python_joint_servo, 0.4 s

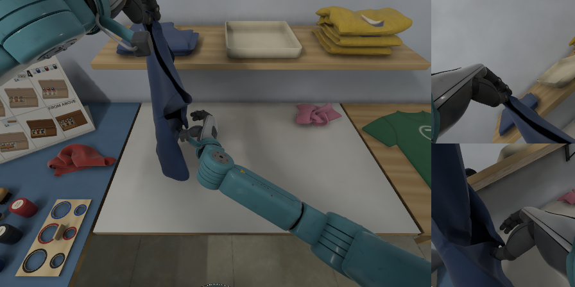R joints 37 4 -60 90 -32 -56 138, 566 85 188, 58 73 -36, 79 -61 5, 49, tips 15 15 124, 21 79 125, 4 79 125. L joints 84 40 -57 129 22 -84 63, 538 117 482, 70 -12 -71, -70 12 -71, 0, tips 12 -42 123, 24 -48 125, 4 -53 125. Torso joints 352. Base. Head 0 50. Camera 130 0 604, 65 0 -76, 0 -100 0
right.servo_j([0.651, 0.071, -1.045, 1.577, -0.560, -0.978, 2.406])
right.gripper.move(0.049)
right.move_thumb(0.015, 0.015, 0.124)
right.move_index(0.021, 0.079, 0.125)
right.move_middle(0.004, 0.079, 0.125)
left.servo_j([1.473, 0.697, -0.986, 2.248, 0.391, -1.458, 1.100])
left.gripper.move(0.000)
left.move_thumb(0.012, -0.042, 0.123)
left.move_index(0.024, -0.048, 0.125)
left.move_middle(0.004, -0.053, 0.125)
torso.move(0.352)
base.move(0.000, 0.000, 0.000)
head.move(-0.001, 0.867)

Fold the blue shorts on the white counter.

right.servo_j([0.654, 0.062, -1.045, 1.562, -0.563, -0.972, 2.409])
right.gripper.move(0.041)
right.move_thumb(0.015, 0.020, 0.124)
right.move_index(0.021, 0.074, 0.125)
right.move_middle(0.004, 0.075, 0.125)
left.servo_j([1.473, 0.697, -0.986, 2.248, 0.392, -1.458, 1.099])
left.gripper.move(0.001)
left.move_thumb(0.017, -0.059, 0.116)
left.move_index(0.020, -0.036, 0.120)
left.move_middle(0.004, -0.048, 0.122)
head.move(-0.001, 0.864)
